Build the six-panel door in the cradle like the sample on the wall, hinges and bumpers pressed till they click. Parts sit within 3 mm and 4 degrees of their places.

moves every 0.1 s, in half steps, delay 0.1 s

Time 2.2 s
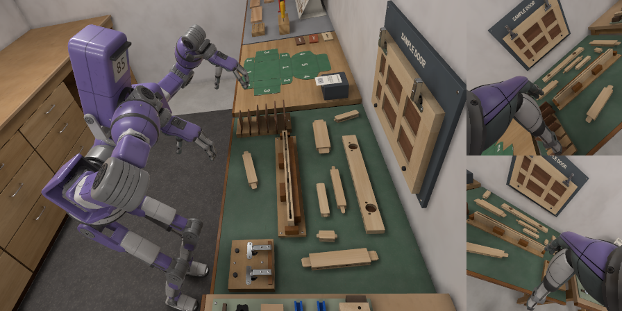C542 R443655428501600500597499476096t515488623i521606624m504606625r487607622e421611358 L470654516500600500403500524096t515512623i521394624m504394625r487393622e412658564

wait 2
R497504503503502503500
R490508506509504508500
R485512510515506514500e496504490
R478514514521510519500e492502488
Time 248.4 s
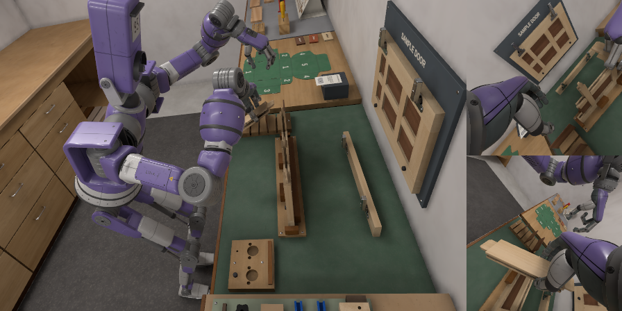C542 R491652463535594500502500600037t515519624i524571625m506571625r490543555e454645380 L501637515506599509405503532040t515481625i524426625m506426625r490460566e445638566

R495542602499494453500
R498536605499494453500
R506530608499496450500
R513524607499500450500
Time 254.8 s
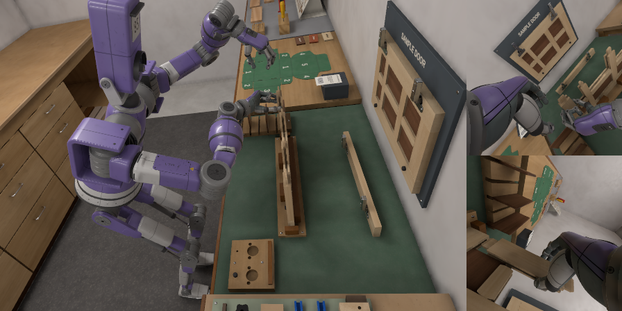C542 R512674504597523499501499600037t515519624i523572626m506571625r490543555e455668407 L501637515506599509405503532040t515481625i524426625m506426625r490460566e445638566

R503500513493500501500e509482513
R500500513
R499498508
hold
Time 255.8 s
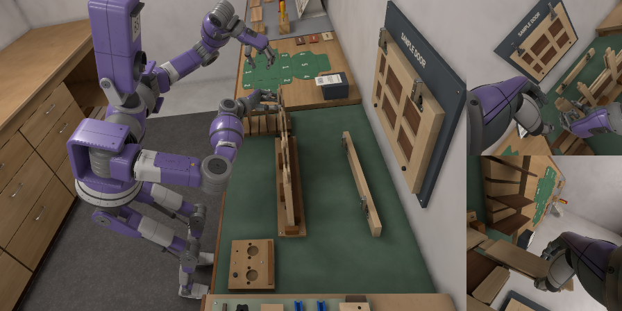C542 R513674507597523498501502600037t515519624i523571626m507571626r490543555e457665410 L501637515506599509405503532040t515481625i524426625m506426625r490460566e445638566

R495500488506500498500
R496500490
R499500493502500499500
R500500494
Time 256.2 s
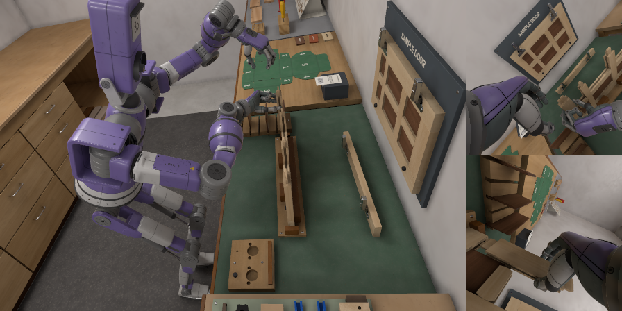C542 R512674505598522499501499600037t515519624i523571626m507571625r490543555e455668407 L501637515506599509405503532040t515481625i524426625m506426625r490460566e445638566

hold
hold
hold
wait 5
R500498506496500501500
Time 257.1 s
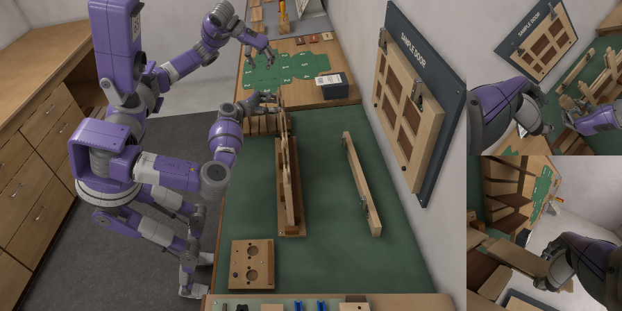C542 R512674504598522499501498600037t516519625i523571626m507571625r490543555e455668407 L501637515506599509405503532040t515481625i524426625m506426625r490460566e445638566

R500498513493500501500
R502498514493500501500
R500498513494500502500
R499498508496500501500
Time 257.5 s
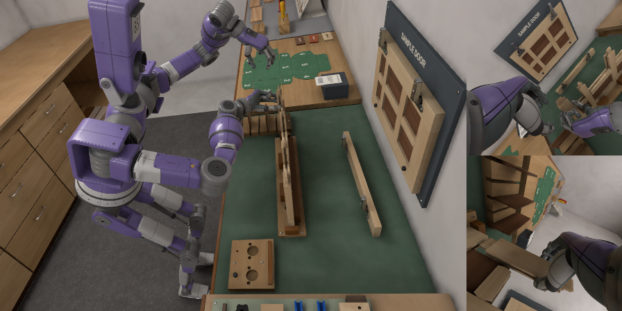C542 R512674506597523498501502600037t515519624i523571626m507571626r490543555e456666409 L501637515506599509405503532040t515481625i524426625m506426625r490460566e445638566

hold
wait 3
R502500499
R502500493504500499500
R504500489
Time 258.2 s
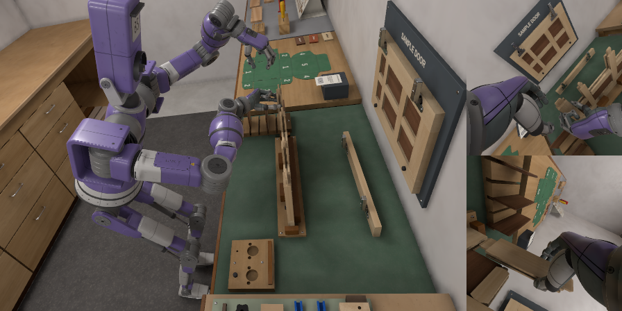C542 R512674507597523498501503600037t515519624i523571626m507571626r490543555e456666410 L501637515506599509405503532040t515481625i524426625m506426625r490460566e445638566

R502500487504500499500
R501498489
R498500491
hold
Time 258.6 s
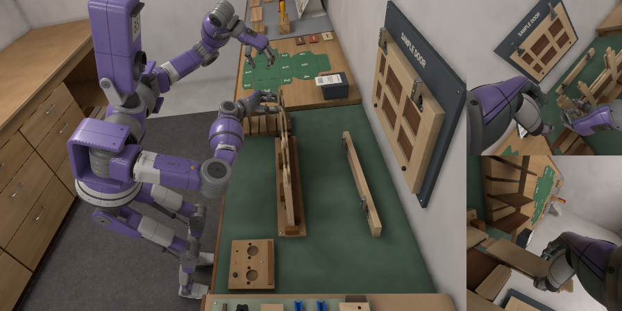C542 R513674505598522499501500600037t516519625i523571626m507571625r490543555e456667408 L501637515506599509405503532040t515481625i524426625m506426625r490460566e445638566

hold
R500502497498500501500
Rt499528492i499484495m499487495
R502500499
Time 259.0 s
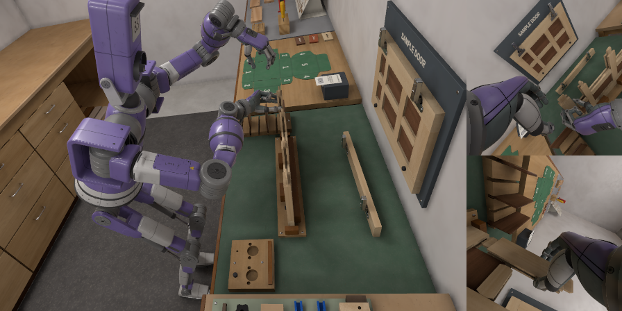C542 R512674504597523499501500600037t517519625i523571626m507571625r490543555e456667407 L501637515506599509405503532040t515481625i524426625m506426625r490460566e445638566

hold
hold
hold
R501498504497500500500
R501498510494500500500
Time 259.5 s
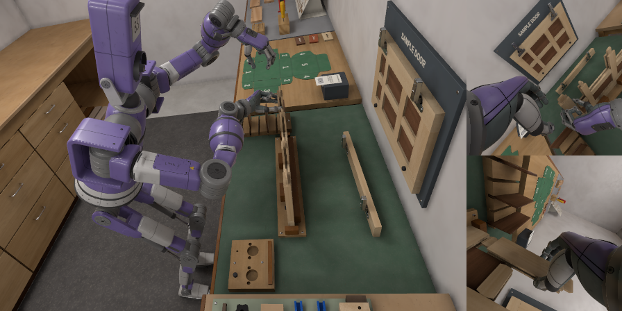C542 R513674504597523499501501600037t516519624i524572625m507571625r490543555e456666408 L501637515506599509405503532040t515481625i524426625m506426625r490460566e445638566

R500498513493500498500
R500498513494500500500
R501500507
R500500503
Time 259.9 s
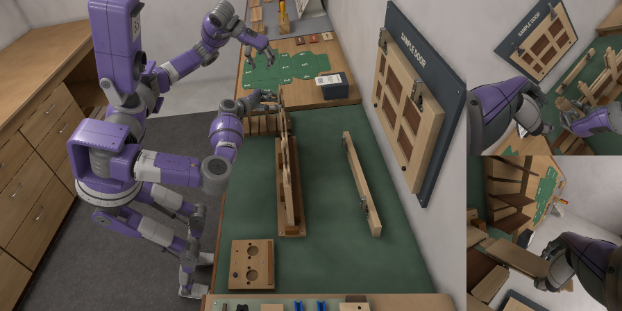C542 R513674507597522498501505600037t515519624i524571625m507571625r490543555e457665410 L501637515506599509405503532040t515481625i524426625m506426625r490460566e445638566

hold
hold
hold
R499500498
R498500494503500497500
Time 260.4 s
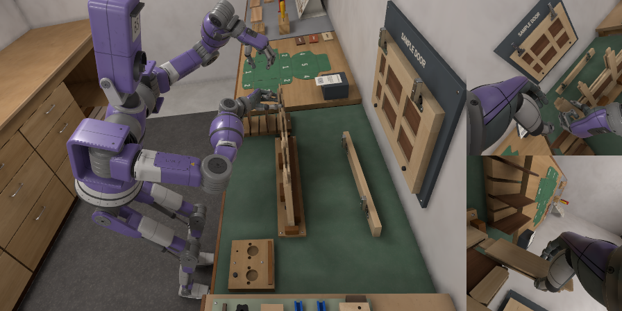C542 R513674507597522498501505600037t514519624i524571625m507571625r490543555e457665410 L501637515506599509405503532040t515481625i524426625m506426625r490460566e445638566

R495500491506502498500
R494500490506502498500
R494502490505502496500e497506487
R496502490
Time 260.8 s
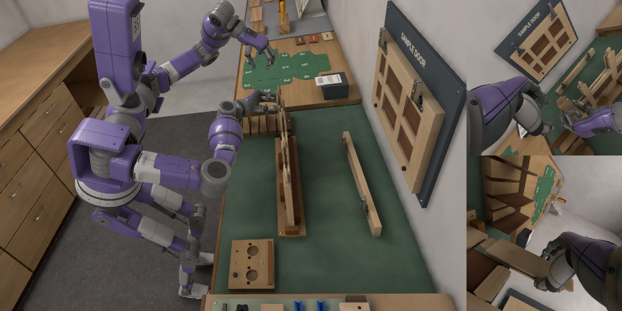C542 R512674505598520498502500600037t515519624i524571625m507571625r490543555e456667409 L501637515506599509405503532040t515481625i524426625m506426625r490460566e445638566

R499500493500500500500
hold
R500500500
hold
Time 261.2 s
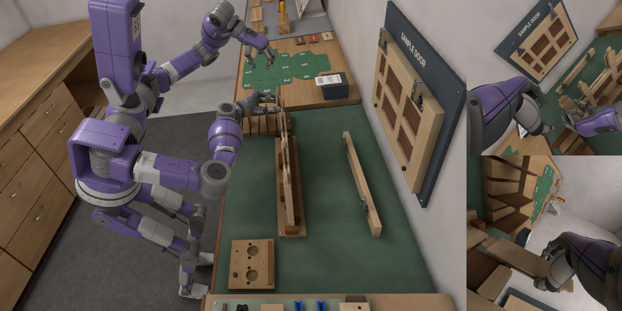C542 R511674504598520498502499600037t515519624i524572625m507571625r490543555e455668407 L501637515506599509405503532040t515481625i524426625m506426625r490460566e445638566

hold
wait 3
R501500504
R502500509497500500500
R502498511496498501500
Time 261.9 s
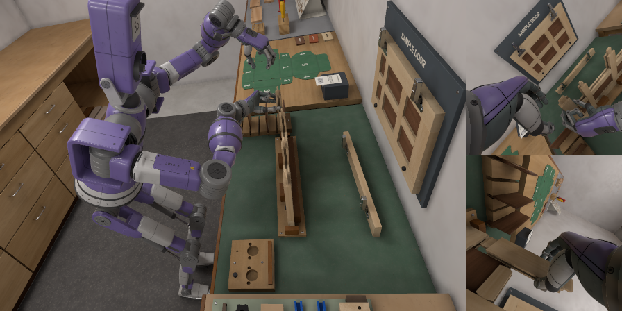C542 R512674505598520498502500600037t515519624i524571625m507571625r490543555e456667409 L501637515506599509405503532040t515481625i524426625m506426625r490460566e445638566

R502498511497498503500
hold
Rt502528493m499486495
hold
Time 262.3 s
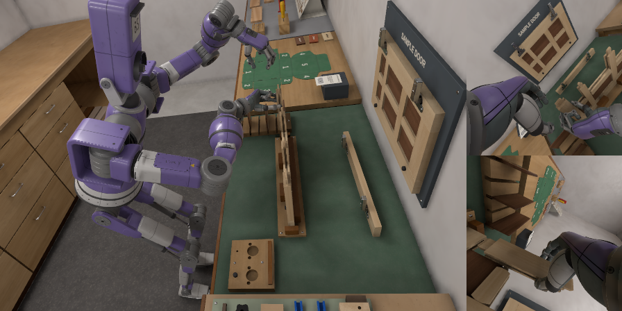C542 R512674507598521498501502600037t514519624i524571625m507571625r490543555e456666410 L501637515506599509405503532040t515481624i524426625m506426625r490460566e445638566

hold
R498500501
hold
Rt504528493
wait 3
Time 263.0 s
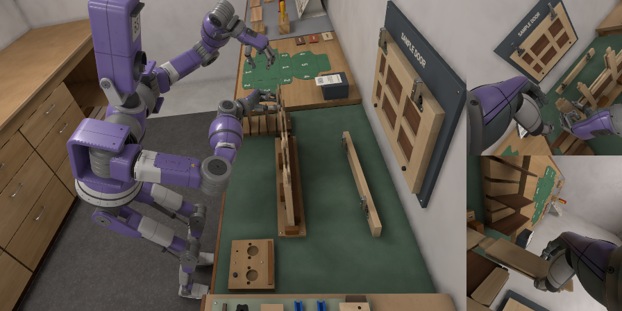C542 R512674507598521498501502600037t515519624i524571625m506571625r490543555e456666410 L501637515506599509405503532040t515481625i524426625m506426625r490460566e445638566

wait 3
R502500499
R505500496502502499500
R508500493
R505500490502500499500
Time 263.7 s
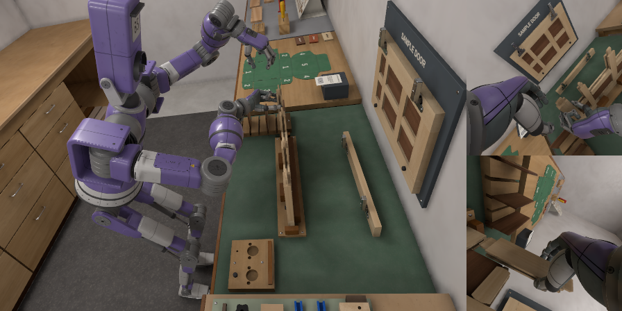C542 R513674506598520498502501600037t515519624i524571625m506571625r490543555e456667410 L501637515506599509405503532040t515481625i524426625m506426625r490460566e445638566

R502500490
R499500490
R498500491
R499500493
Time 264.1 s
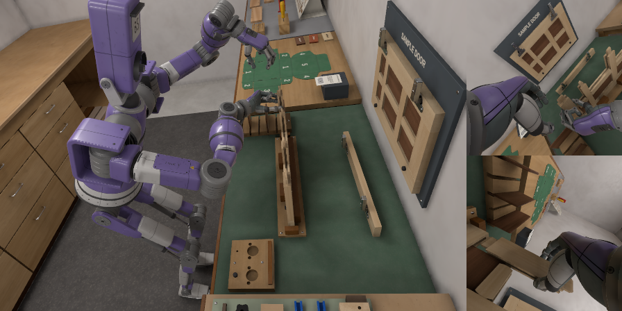C542 R513674505598520498502500600037t516519624i524571625m506571625r490543555e456667408 L501637515506599509405503532040t515481625i524426625m506426625r490460566e445638566

hold
Rt499529493
hold
hold
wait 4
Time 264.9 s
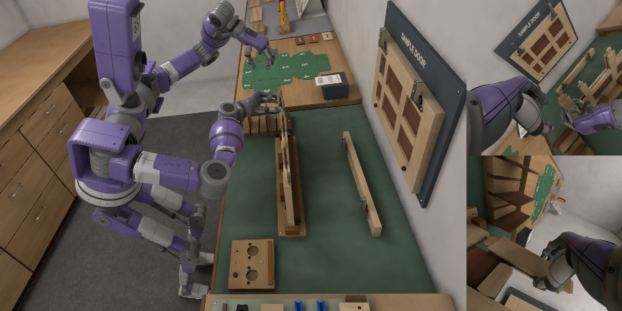C542 R513674504598520498502500600037t517519625i523572625m506571625r490543555e456667407 L501637515506599509405503532040t515481625i524426625m506426625r490460566e445638566

R501500504496500501500
R502500511493500501500t498528492
R502498514491500502500
R500496516491500502500
hold
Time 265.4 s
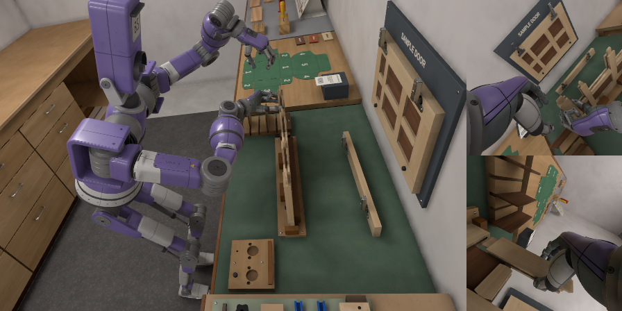C542 R513674506598521497502505600037t515519625i524571625m506571625r490543555e457664410 L501637515506599509405503532040t515481625i524426625m506426625r490460566e445638566

hold
hold
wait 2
R499500498
R495500494503500500500
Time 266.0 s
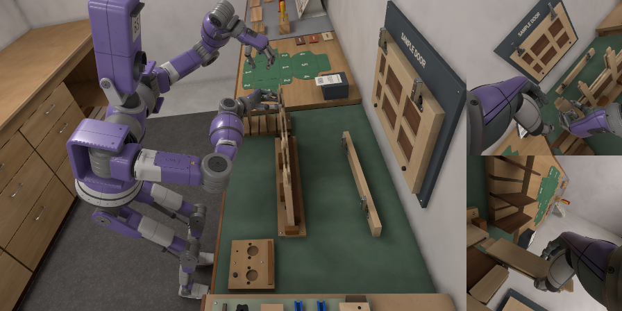C542 R513674507598521497502506600037t515519624i524571625m506571625r490543555e457664411 L501637515506599509405503532040t515481625i524426625m506426625r490460566e445638566

R492502491506500500500
R492502491507502499500
R494500490507502499500
R495500491
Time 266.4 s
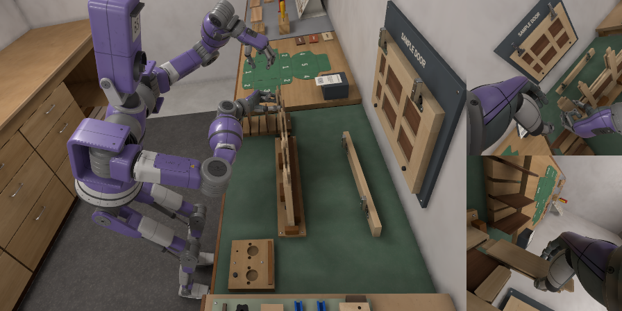C542 R512674505598521497503501600037t515519624i524571625m506571625r490543555e456667408 L501637515506599509405503532040t515481625i524426625m506426625r490460566e445638566

R498500494
R500500494
R500500500500500500500
hold
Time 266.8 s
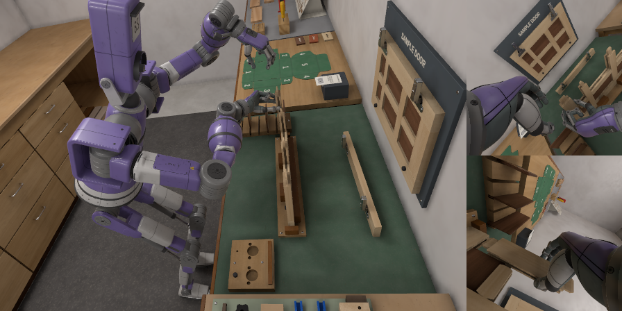C542 R511674504598521498502500600037t515519624i523571625m506571625r490543555e455668408 L501637515506599509405503532040t515481624i524426625m506426625r490460566e445638566

hold
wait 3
R501500504498500501500
R501498510497500503500
R500498513494500502500
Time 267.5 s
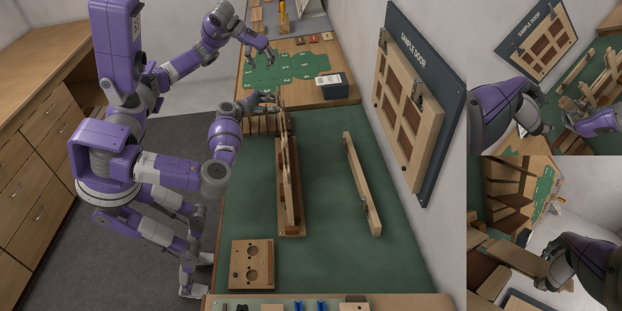C542 R511674505598521498502500600037t515519624i524571625m506571625r490543555e456668408 L501637515506599509405503532040t515481624i524426625m506426625r490460566e445638566

R501500510
R500500506498500501500
hold
R500498500
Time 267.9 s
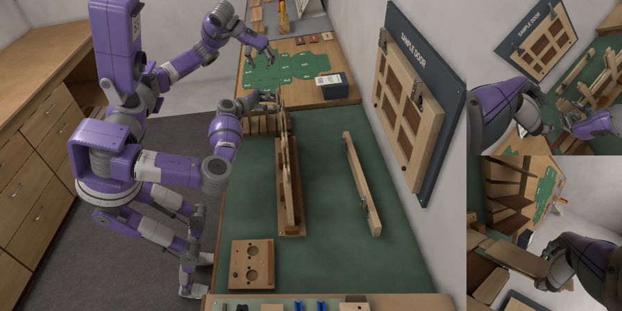C542 R511674507597523497503503600037t514519624i524571625m506571625r490543555e456666411 L501637515506599509405503532040t515481625i524426625m506426625r490460566e445638566

hold
Rt502528493
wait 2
R502500499
R505500496504502499500
R506500492506502498500
R506500489504500499500t503529493
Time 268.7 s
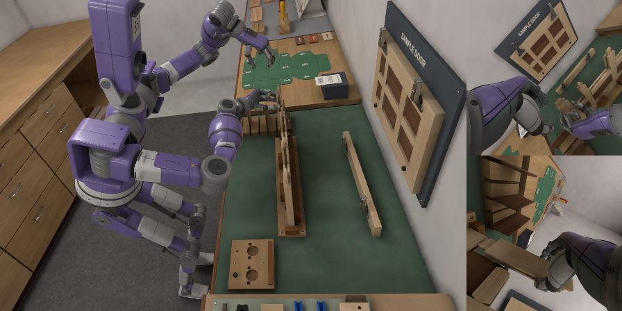C542 R512674507597522497503501600037t514519624i524571625m506571625r490543555e456667410 L501637515506599509405503532040t515481625i524426625m506426625r490460566e445638566

R506500489504500499500
R504500489
R501500492
hold
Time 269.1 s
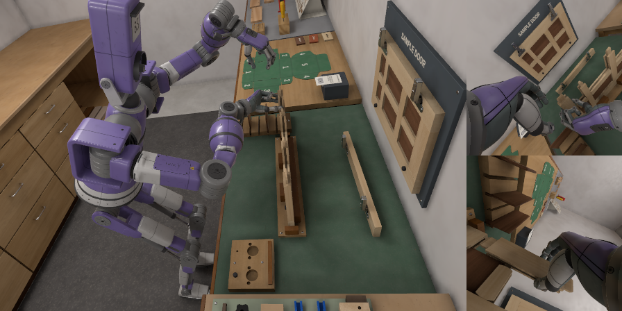C542 R513674504598522497503498600037t516519625i524571625m506571625r490543555e455668408 L501637515506599509405503532040t515481625i524426625m506426625r490460566e445638566

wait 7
Rt499528493
hold
R500500503496500498500
R501500510493500498500
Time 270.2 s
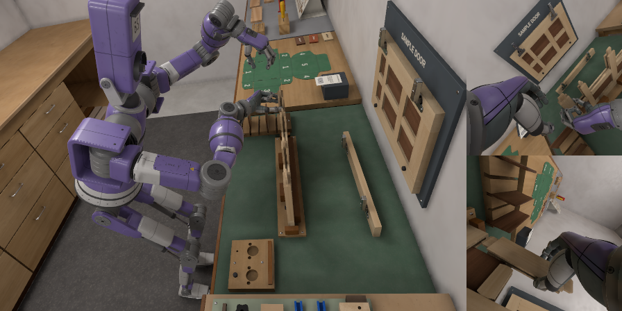C542 R513674504598522497503498600037t516519625i524571625m506571625r490543555e455668408 L501637515506599509405503532040t515481625i524426625m506426625r490460566e445638566

R500500513492500499500
R500500513492498499500
R501500510
R500498506499500498500
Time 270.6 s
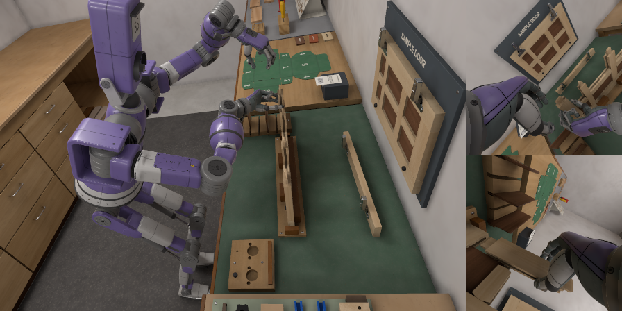C542 R513674506598520496503504600037t515519625i524571625m506571625r490543555e456666410 L501637515506599509405503532040t515481625i524426625m506426625r490460566e445638566

R498498501499500498500
Rt502529492m500487496
hold
hold
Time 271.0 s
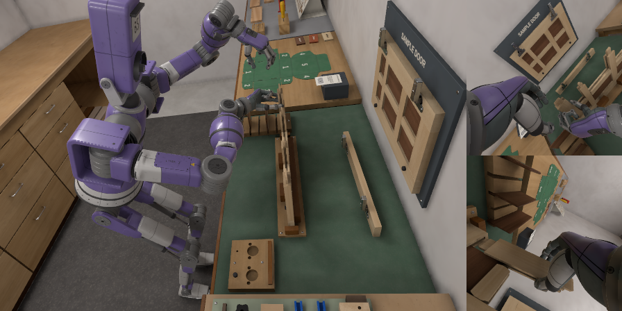C542 R513674507598520496503505600037t514518625i524571625m506571625r490543555e456666411 L501637515506599509405503532040t515481625i524426625m506426625r490460566e445638566

R500500497
R500500494503500500500
R502500493506502500500
R502500493506502500500t504528492m499486495
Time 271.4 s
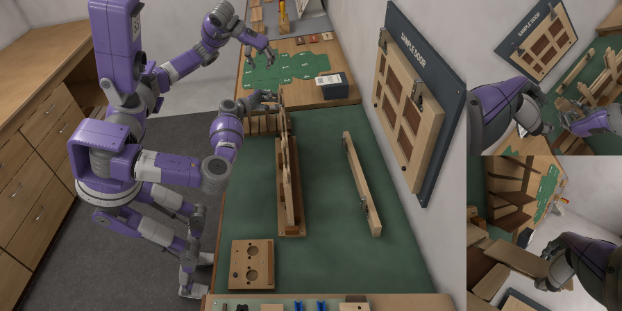C542 R514674506598520497503503600037t514519624i524571625m507571625r490543555e456667410 L501637515506599509405503532040t515481625i524426625m506426625r490460566e445638566

R501500492504502502500
R501500492504502502500
R502502493504502499500
hold
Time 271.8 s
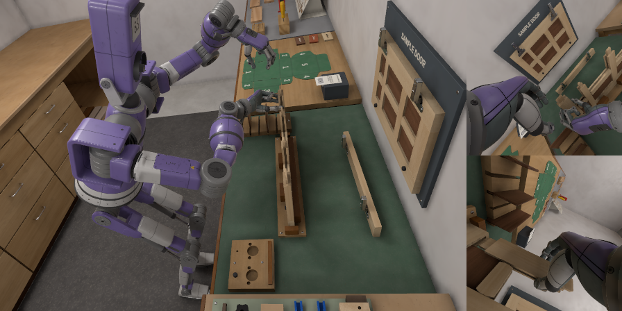C542 R514674504598521496505500600037t515519624i524571625m507571625r490543555e455669409 L501637515506599509405503532040t515481625i524426625m506426625r490460566e445638566

hold
hold
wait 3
R500500500498498501500
R497504500
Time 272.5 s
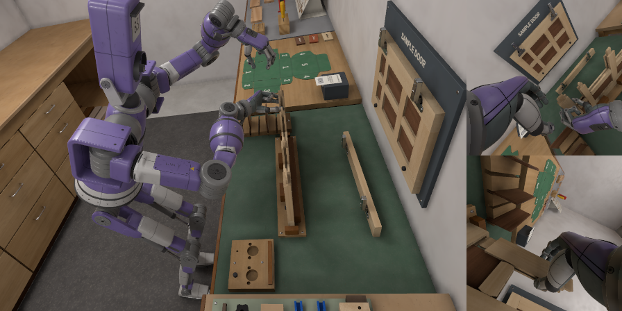C542 R514675504598520496505499600037t515519624i524571625m507571625r490543555e455668409 L501637515506599509405503532040t515481625i524426625m506426625r490460566e445638566

R499508498499498498500
R500510500
R500510500
R500512500
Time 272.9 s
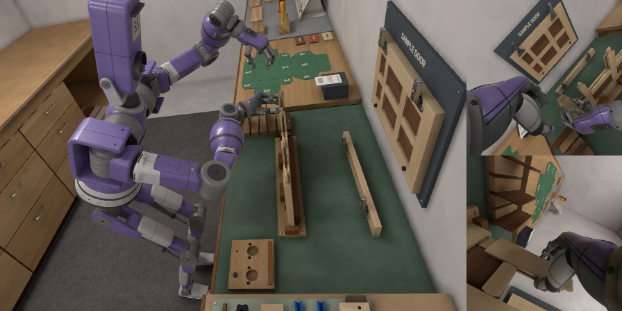C542 R514676504598520497503500600037t515519624i524571625m507571625r490543555e455670408 L501637515506599509405503532040t515481625i524426625m506426625r490460566e445638566

R500512500
R500512500
R500510500
R500510500e500498500
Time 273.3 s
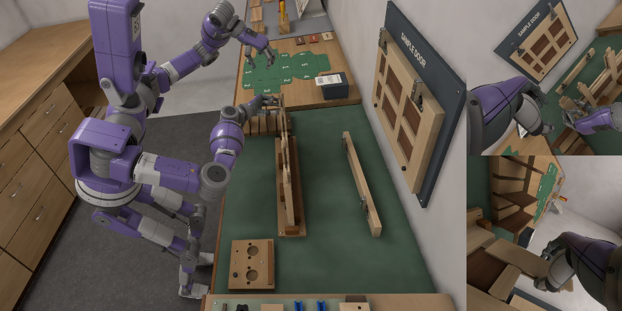C542 R514679504598520497503500600037t515519624i524571625m507571625r490543555e454671408 L501637515506599509405503532040t515481625i524426625m506426625r490460566e445638566

R500510500
R500510500
R500512500
R500512500
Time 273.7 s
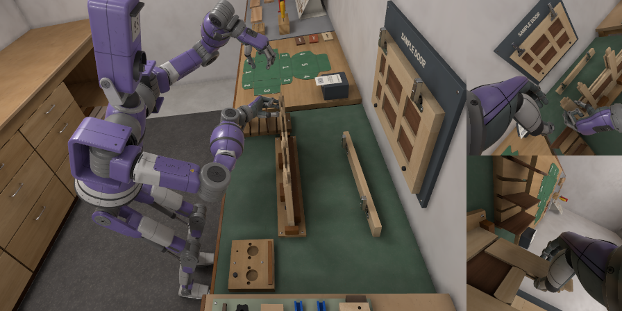C542 R514681504598520497503500600037t515519624i524571625m507571625r490543555e454671408 L501637515506599509405503532040t515481625i524426625m506426625r490460566e445638566

R498510501
hold
R500500500
hold
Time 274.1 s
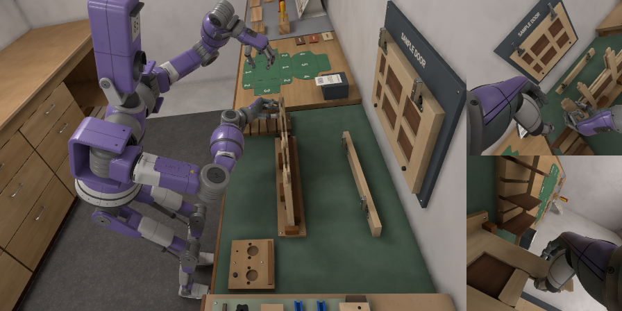C542 R514682504598520497503500600037t515519624i524571625m507571625r490543555e453672408 L501637515506599509405503532040t515481625i524426625m506426625r490460566e445638566

hold
hold
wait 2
Rt503525494i498486496m500488496 L495510507503498503500t500498500m500501500e492492507
Rt501510499i499494499m500495499 L489520512507494508500t500495500i500504500m500505500e483488517
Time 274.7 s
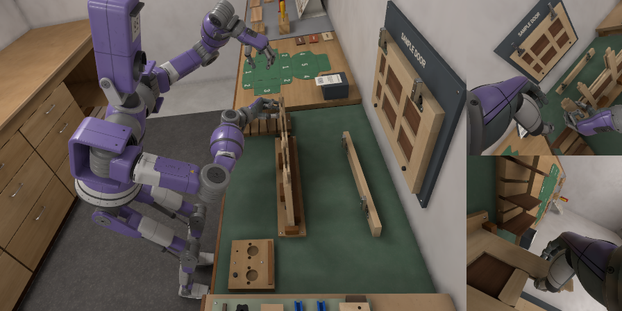C542 R514682504598520497503500600037t515518624i524571625m507571625r490543555e453672408 L501638515505599510405501532040t515480625i524426625m506426625r490460566e444638567

Rt500499500i500501500m500501500 L481534521508488509500t500495500
Rt500499500 L474546528508484509500t500496500i500504500m500504500
R500500500t500499500i500502500m500502500 L470560536504482507500i500500501m500501500
R497500500t500499500i500502500m500502500 L467570542497480503500t501490498i500504500m500504499r500500498
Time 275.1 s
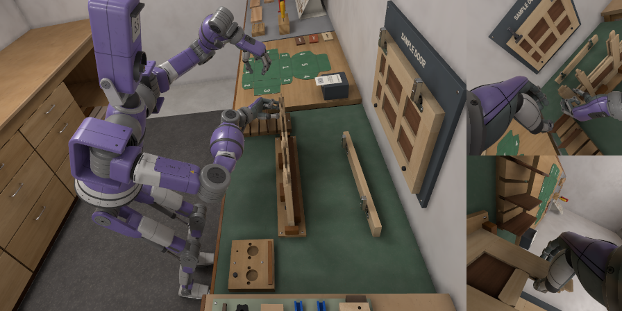C542 R514682504598520497503500600042t515516624i524573625m507573625r490543555e453672408 L496646520498599515403495523030t515476625i524430625m506431625r490460566e441638570

R483496502t500497500i500504500m500505500r500500501 L466574543493484498500t500498500i500501500m500501500r499500500
R463492500t500492500i500510500m500510500r500498505 L467578542489488496500t500501500i500501500r500500501
R445490492497498503500m500510500r500497506 L469578540489492496500r500500501
R435490477491494508500t500496500r500498507 L472580538489494496500
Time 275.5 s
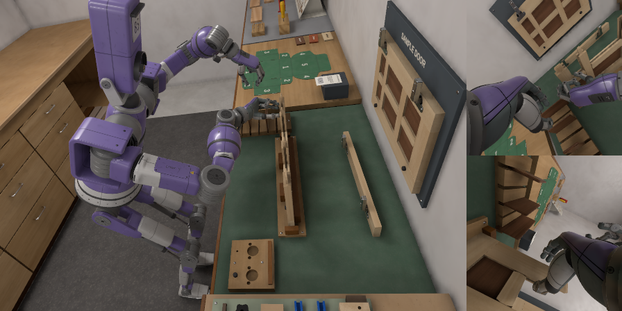C542 R506681504598521497503501600057t514510625i524582625m507582626r490541559e453673407 L488665530498600508401497511027t515474624i524431625m506432625r490460566e418641583

R435490443480488520500i500503500r500500506e509456437 L473584536492494497500
R441494411472484532500r500500504e512428407 L472582535493496498500
R454500392469484535500m499500500e503418397 L474582531493498498500
R466504384468484536500r500500501 L475582529494498500500
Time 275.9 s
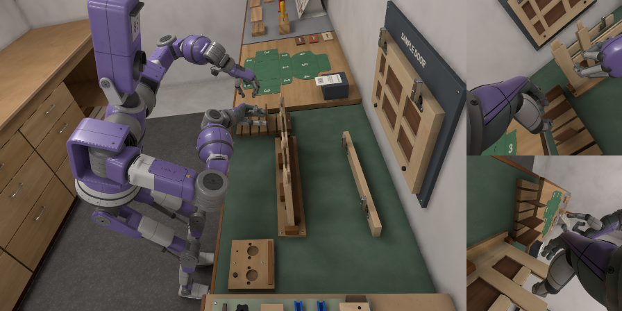C542 R493681487592539502490518598061t514509624i524584625m507585625r490540565e454661389 L482683537500600502400500508028t515474624i524431626m506432625r490460566e400633587

R476502381468486536500 L481574524494498500500
R482504381470486536500 L489564515
R486504388475486532500 L495546507
R490502403478488527500 L498528501
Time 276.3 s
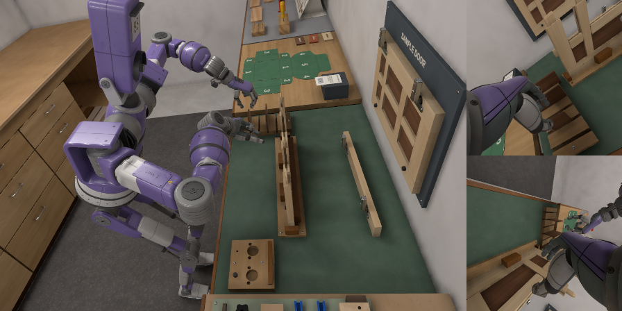C542 R489683465581558501475534591061t514509624i524584625m506585625r490540566e450648372 L479696541500600500400500507028t515474624i524431626m506432625r490460566e396630588

R494500426483490520500 L500516500
R497500450488494513500
R500500476494498508500
R502500493
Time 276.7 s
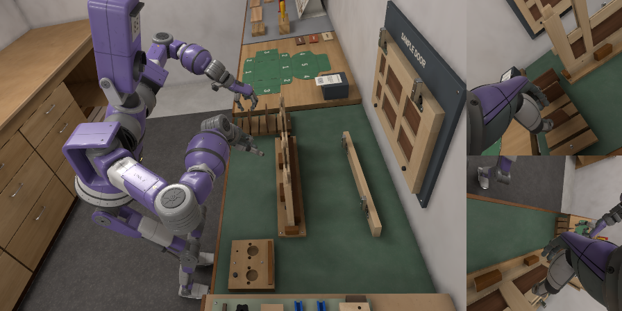C542 R487683450573568499464540584061t514509624i524584625m506585625r490540566e442640361 L479699541500600500400500507028t515474624i524431626m506432625r490460566e397631588

hold
R500500500
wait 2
L504514502t500495500i500506500m500505500
L507530502
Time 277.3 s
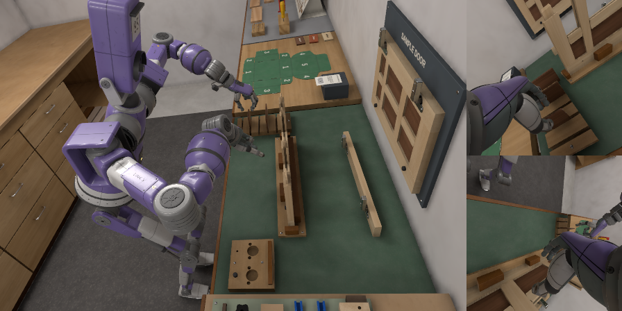C542 R487683450573568499464540585061t514509624i524584625m506585625r490540566e442640361 L479699541500600500400500507028t515474624i524431626m506432625r490460566e397631588

L504536502i500506500m500505500
L503530500t500496500i500506500m500505500
L501518502i500506500m500505500
Lt500496500i500506500m500505500
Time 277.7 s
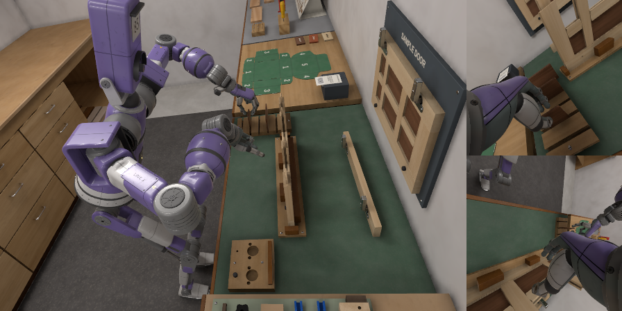C542 R487683450573568499464540585061t514509624i524584625m506585625r490540566e442640361 L480706541500600500400500507016t515469624i524438626m506438625r490460566e399634587

Lt500496500i500506500m500505500
L500500500t500496500i500506500m500505500
Lt500496500i500506499m500505500
Lt499500500i500502499m500505500
